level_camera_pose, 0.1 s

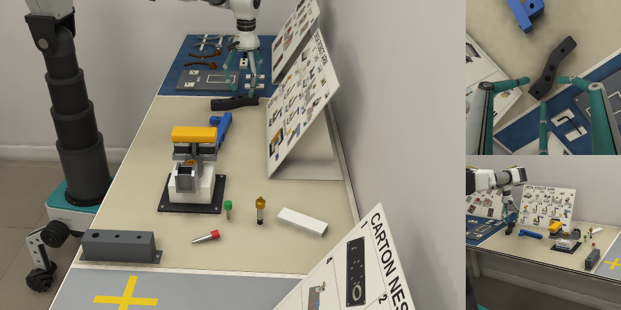R 36 632 1368, 1 100 0, -33 0 95, 67, tips 0 -40 199, 34 20 200, -35 20 200. Base. Camera 686, -1 55 84, 100 1 0
R509658592501600500467500595067t500500500i500500500m500500500 B500500500

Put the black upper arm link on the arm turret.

R509660592501600500467500594068
